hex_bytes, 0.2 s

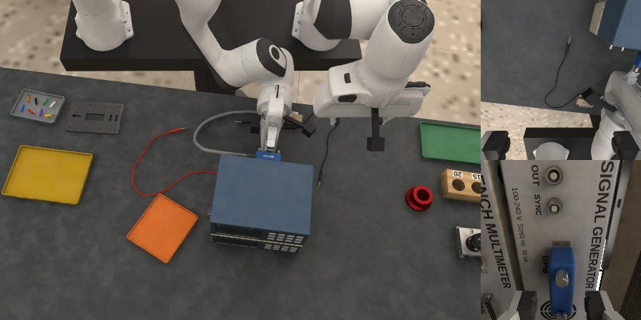R 98 913 479, -12 0 -99, 0 -100 0, 37. L 264 742 459, 0 100 0, -100 0 -2, 80. Camera 1046, 3 90 44, 100 -3 0

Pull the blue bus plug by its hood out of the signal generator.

8067F78F6800800800899801800800800800800000
